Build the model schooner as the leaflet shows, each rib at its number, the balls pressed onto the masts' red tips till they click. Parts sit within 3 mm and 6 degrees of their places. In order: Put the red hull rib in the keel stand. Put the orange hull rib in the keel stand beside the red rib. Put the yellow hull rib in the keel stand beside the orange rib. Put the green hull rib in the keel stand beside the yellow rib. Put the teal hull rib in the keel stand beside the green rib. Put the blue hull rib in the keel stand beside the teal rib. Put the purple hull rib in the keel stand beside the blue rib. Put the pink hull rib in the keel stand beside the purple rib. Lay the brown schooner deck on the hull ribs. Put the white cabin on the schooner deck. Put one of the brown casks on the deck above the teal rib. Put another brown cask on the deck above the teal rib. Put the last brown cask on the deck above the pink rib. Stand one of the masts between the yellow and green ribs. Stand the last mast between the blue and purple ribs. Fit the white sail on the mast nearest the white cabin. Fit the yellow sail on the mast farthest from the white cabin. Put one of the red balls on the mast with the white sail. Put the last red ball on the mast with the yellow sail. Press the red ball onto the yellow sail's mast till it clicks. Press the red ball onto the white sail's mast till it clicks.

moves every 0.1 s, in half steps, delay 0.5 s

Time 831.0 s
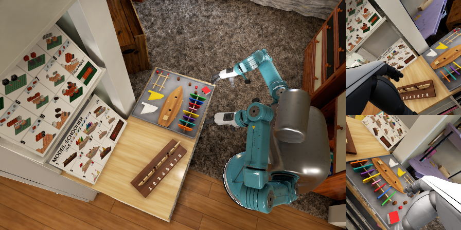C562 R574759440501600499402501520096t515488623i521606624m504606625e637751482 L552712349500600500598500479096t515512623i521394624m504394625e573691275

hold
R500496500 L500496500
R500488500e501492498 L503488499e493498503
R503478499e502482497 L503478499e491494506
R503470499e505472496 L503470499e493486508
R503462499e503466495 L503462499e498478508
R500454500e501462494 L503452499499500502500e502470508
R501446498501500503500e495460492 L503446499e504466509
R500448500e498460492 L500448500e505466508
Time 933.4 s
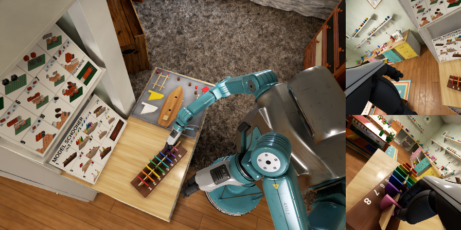C562 R499798358493599491434489426005t515537625i521557625m505558625e574743424 L524649278500600500594500533096t515512623i521394624m504394625e578644237

hold
hold
R500490500
R500472500
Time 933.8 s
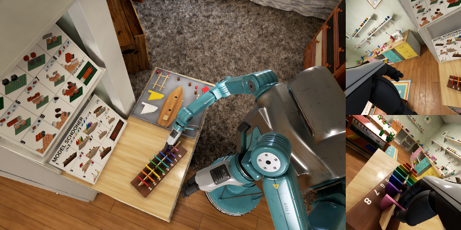C562 R499798358493599491434489426010t515535625i521560625m505560625e574743424 L524649278500600500594500533096t515512623i521394624m504394625e578644237

R500462500
R500464500
R500474500
hold
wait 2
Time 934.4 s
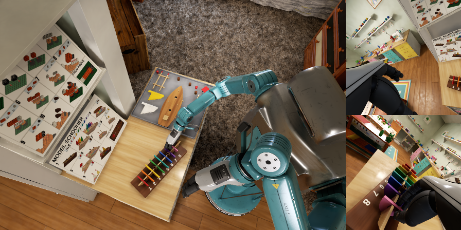C562 R499795358492599491434488426012t515534625i521560625m505560625e573743425 L524649278500600500594500533096t515512623i521394624m504394625e578644237

R495500520t501495500i500505500m499505500e502496508
R492500544501498498500t501490500i500510500m499510500
R486500573502490497500t500485500i500515500m500515500
R482500595505484496500t500487500i500513500m500513500
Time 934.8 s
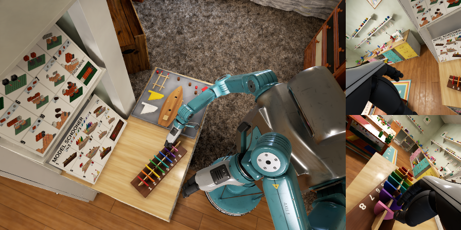C562 R499790358492599491434489426012t515534625i521560625m505560625e573742427 L524649278500600500594500533096t515512623i521394624m504394625e578644237

R478502606507480497500
R478504609507478497500m500503500e483454536
R477506608508476495500e483468520
R478512606508476495500
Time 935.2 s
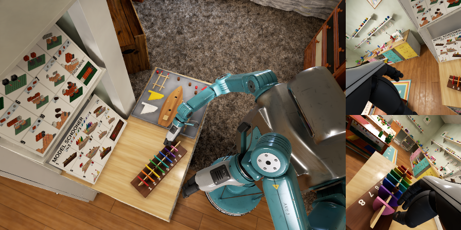C562 R499790362493599492434489425020t515530625i521564625m504565625e573740429 L524649278500600500594500533096t515512623i521394624m504394625e578644237

R477522603508476495500
R481534594507478497500
R488542565504484498500
R495542535504492498500
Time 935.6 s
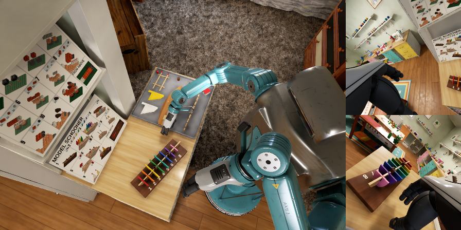C562 R495790380496600494443493418044t515518625i521577625m504577625e569729439 L524649278500600500594500533096t515512623i521394624m504394625e578644237

R499526513503496499500
R498510503
hold
hold
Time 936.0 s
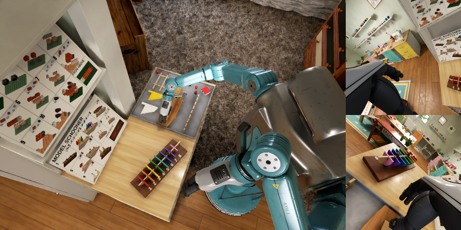C562 R490793403499600498458498409045t515517625i521577625m504577625e564726439 L524649278500600500594500533096t515512623i521394624m504394625e578644237

hold
R500508500
R500516500
R501524498
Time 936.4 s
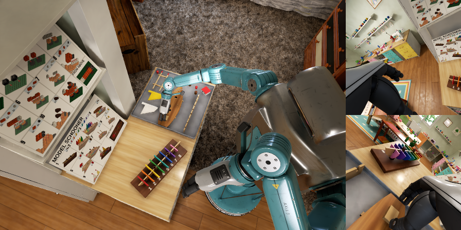C562 R489800409500600500463500407045t515517625i521577625m504577625e561728435 L524649278500600500594500533096t515512623i521394624m504394625e578644237

R501528498
R500530500
R500528500
R500522500
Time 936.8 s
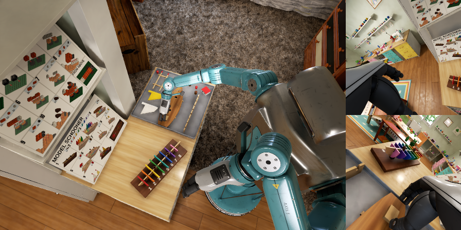C562 R489801410500600500463500407045t515517625i521577625m504577625e561729435 L524649278500600500594500533096t515512623i521394624m504394625e578644237

R500514500503502499500
hold
R502504501500500500500
hold
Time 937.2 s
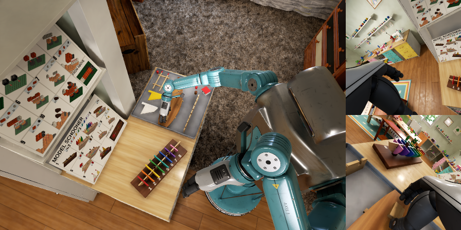C562 R489807409500600500463500407045t515517625i521577625m504577625e560731432 L524649278500600500594500533096t515512623i521394624m504394625e578644237

Rt500500499
hold
Rt500506500i500495500m500495500
Rt500505500
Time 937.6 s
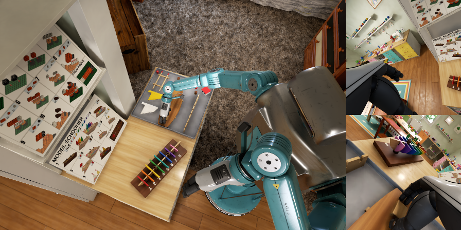C562 R489809409500600501462501407046t515517625i521577625m504577625e559732430 L524649278500600500594500533096t515512623i521394624m504394625e578644237

Ri500495500m500495500
Rt500505500i500495500m500495500
Ri500495500m500495500
Rt500504500i500495500m500495500
Rt500505500i500495500m500495500
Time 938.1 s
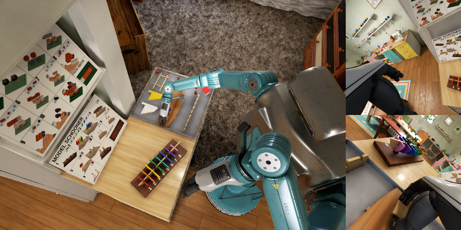C562 R489809409500600500462500407043t515518624i521575625m504575625e559732430 L524649278500600500594500533096t515512623i521394624m504394625e578644237

Rt500501500i500494500m500500499
Rt500507499i500496499m500497499
Rt501520495i499489496m500494497
Rt503532489i499481493m500489496
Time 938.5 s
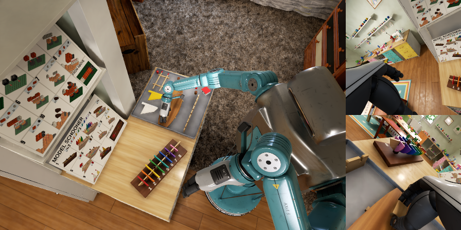C562 R489809410500600500462500407033t515521625i521570626m504569625e559732430 L524649278500600500594500533096t515512623i521394624m504394625e578644237

Rt503534488i499479493m500489496
Ri499479493m501488496
hold
hold
Rm500488496
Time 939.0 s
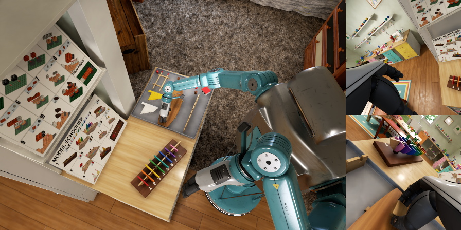C562 R489809409500600500462500407029t515523624i521567625m504567625e559732430 L524649278500600500594500533096t515512623i521394624m504394625e578644237

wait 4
R499486497
R495458492
R480434479500504500500
R461430456501508498500
R443440432500510500500
R433456422500510500500
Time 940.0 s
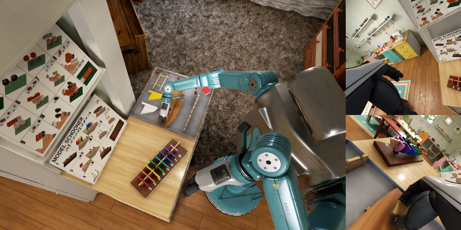C562 R489809409500600500462500407028t515524624i521567625m504567625e559732430 L524649278500600500594500533096t515512623i521394624m504394625e578644237

R429468417500510500500
R428476414502510501500
R431480409502510501500
R438482406502510501500
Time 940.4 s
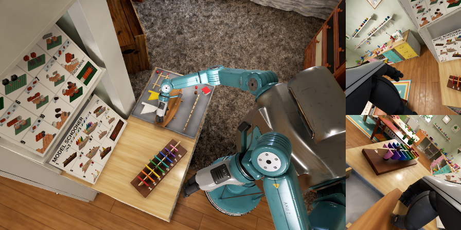C562 R485798405501600500460501408028t515524624i521567625m504567625e558729433 L524649278500600500594500533096t515512623i521394624m504394625e578644237

R448482401500510500500
R459480398500510500500
R471480394502510501500
R482482391502512501500
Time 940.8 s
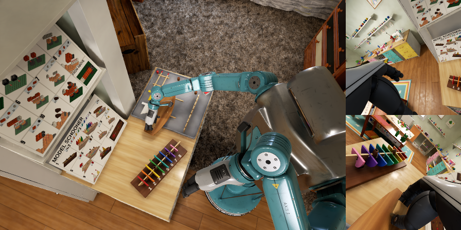C562 R471791387501600500454501411028t515524624i521567625m504567625e547729422 L524649278500600500594500533096t515512623i521394624m504394625e578644237

R493482388500512500500
R505482388500510500500
R515484387500510500500
R521486389500510500500
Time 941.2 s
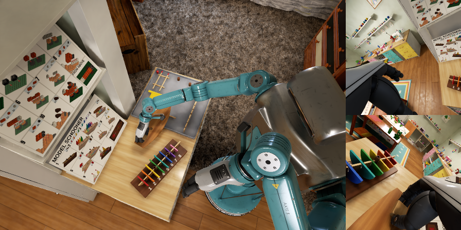C562 R460787367501600500447501415028t515524624i521567625m504567625e537727406 L524649278500600500594500533096t515512623i521394624m504394625e578644237

R523490390500510500500
R522498391502508501500
R519512406500506500500
R514526434500504500500
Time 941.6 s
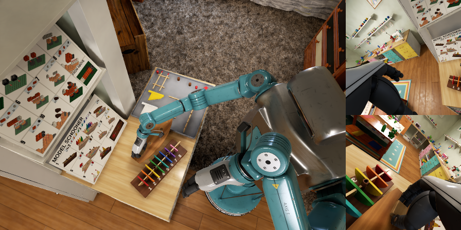C562 R458783340501600501440502420028t515524624i521567625m504567625e533727393 L524649278500600500594500533096t515512623i521394624m504394625e578644237

R507526465
R504514486
hold
R502500501
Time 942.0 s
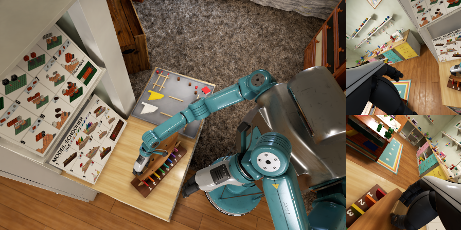C562 R463782317501600501435502424028t515524624i521567625m504567625e534728380 L524649278500600500594500533096t515512623i521394624m504394625e578644237

hold
hold
hold
R499502502
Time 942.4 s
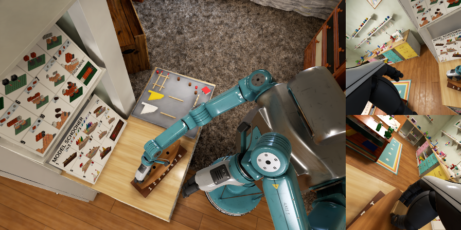C562 R465786311501600501434502425028t515524624i521567625m504567625e535727372 L524649278500600500594500533096t515512623i521394624m504394625e578644237

R498506503498500499500
R499508502
R500508500
R500506500
R500506500
R499506502501502498500
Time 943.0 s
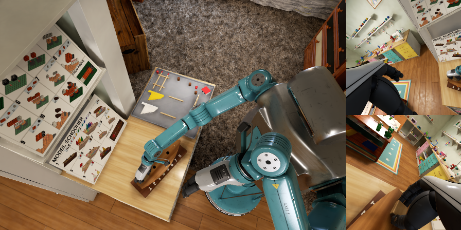C562 R465787311501600501434502425028t515524624i521567625m504567625e535727372 L524649278500600500594500533096t515512623i521394624m504394625e578644237

R497504501501504498500
hold
R500502500
R503502499500496500500
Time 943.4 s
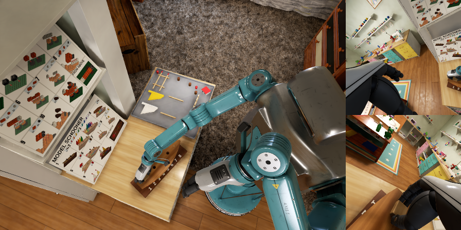C562 R464788311502600500434501425028t515524624i521567625m504567625e535727372 L524649278500600500594500533096t515512623i521394624m504394625e578644237

R504502498500492500500
R504502498
R501502498
R500506500
